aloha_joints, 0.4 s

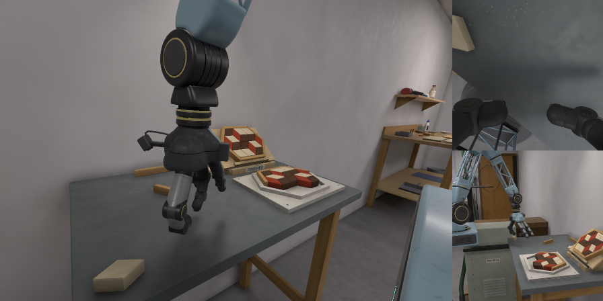R joints -32 19 -16 136 11 25 64, 475 129 70, 1 -1 -100, 55 -84 1, 39, tips 0 -33 158, 30 124 157, 0 30 160, -30 124 157. Torso joints 506. Base. Camera 183 343 295, 68 -69 -24, -70 -71 7
[-0.560, 0.334, -0.281, 2.381, 0.195, 0.444, 1.110, 0.26, 0.000, -0.033, 0.158, 0.030, 0.124, 0.157, 0.000, 0.030, 0.160, -0.030, 0.124, 0.157, 0.506, 0.000, 0.000, 0.000]

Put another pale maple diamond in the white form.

[-0.667, 0.397, -0.187, 2.279, 0.160, 0.469, 1.084, 0.26, 0.000, -0.032, 0.158, 0.030, 0.125, 0.157, 0.000, 0.030, 0.160, -0.030, 0.124, 0.157, 0.506, 0.000, 0.000, 0.000]
